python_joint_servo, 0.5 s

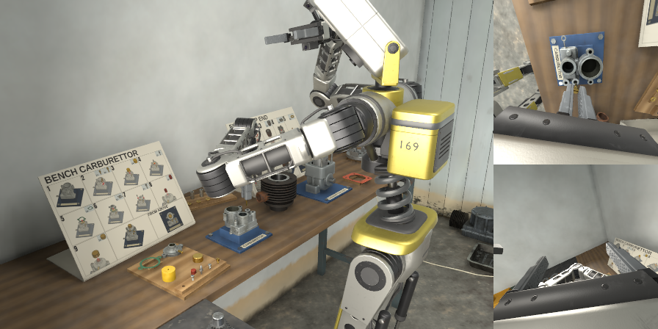R joints 83 10 -30 127 -112 72 44, 294 82 1421, 27 96 -7, 95 -27 -15, 110. L joints 63 38 -70 112 -109 100 136, 392 130 958, 0 0 -100, 92 -39 0, 10. Torso joints 478. Base. Camera -371 1106 1482, 58 -75 -33, -79 -61 -2
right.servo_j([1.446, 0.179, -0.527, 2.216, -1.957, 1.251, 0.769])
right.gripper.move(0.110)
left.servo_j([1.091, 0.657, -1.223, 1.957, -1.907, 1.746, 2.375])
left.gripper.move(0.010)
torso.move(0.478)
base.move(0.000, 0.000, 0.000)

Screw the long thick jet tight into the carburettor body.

right.servo_j([1.449, 0.178, -0.525, 2.213, -1.955, 1.252, 0.768])
left.servo_j([1.084, 0.656, -1.226, 1.956, -1.915, 1.736, 2.379])
left.gripper.move(0.000)
